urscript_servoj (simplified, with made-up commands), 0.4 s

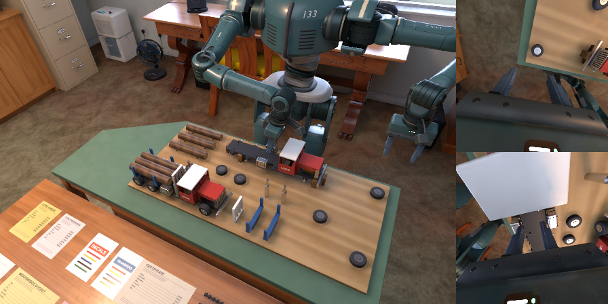R joints 75 0 -94 87 -105 94 -2, 379 55 109, 0 -15 -99, 100 1 -1, 33. L joints 92 94 -98 117 -93 85 23, 330 441 188, 0 0 -100, 0 -100 0, 63. Torso joints 502. Base. Camera 1116 342 845, -61 -39 -69, -49 87 -6
right: servoj([1.3115, 0.0064, -1.6486, 1.5176, -1.8274, 1.6338, -0.0433])
right: rq_move(179)
left: servoj([1.5995, 1.6449, -1.7039, 2.0436, -1.6189, 1.4779, 0.4059])
left: rq_move(108)
set_torso([0.502])
set_base([0.000, 0.000, 0.0000])

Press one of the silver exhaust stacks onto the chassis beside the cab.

right: servoj([1.3021, 0.0486, -1.5158, 1.2440, -1.7889, 1.4058, -0.3871])
